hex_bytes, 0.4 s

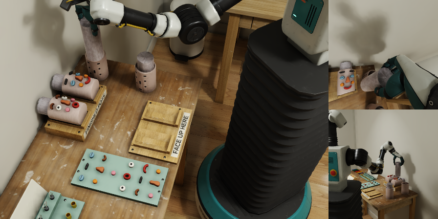R -230 801 972, 1 100 0, -57 1 82, 50, tips 15 12 125, 21 77 126, 3 78 126, -12 70 122, -27 72 110. Base. Camera 1107, 1 78 62, 100 -1 0

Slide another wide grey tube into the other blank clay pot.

6B9B16A267FD8107E2A11800800800800800800800800800800800800800800800800800800
